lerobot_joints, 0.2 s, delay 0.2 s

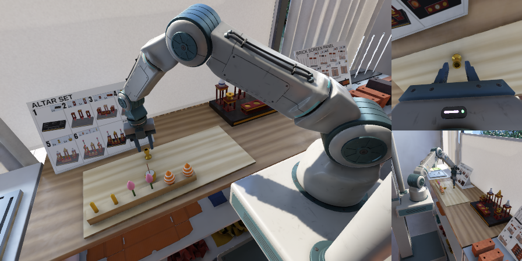R joints -46 57 -13 77 15 47 38, 540 385 69, 0 0 -100, -16 -99 0, 40. Torso joints 518. Base. Camera -99 413 587, 74 -30 -60, -41 -91 -6
{"j1.pos": -46.5, "j2.pos": 57.1, "j3.pos": -13.0, "j4.pos": 77.5, "j5.pos": 15.0, "j6.pos": 47.2, "j7.pos": 38.4, "grip.pos": 36, "t1.pos": 518.4, "forward.pos": 0.0, "left.pos": 0.0, "turn_left.pos": 0.0}

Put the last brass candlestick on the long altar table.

{"j1.pos": -46.2, "j2.pos": 58.9, "j3.pos": -12.7, "j4.pos": 77.0, "j5.pos": 15.3, "j6.pos": 46.1, "j7.pos": 38.4, "grip.pos": 29, "t1.pos": 518.4, "forward.pos": 0.0, "left.pos": 0.0, "turn_left.pos": 0.0}
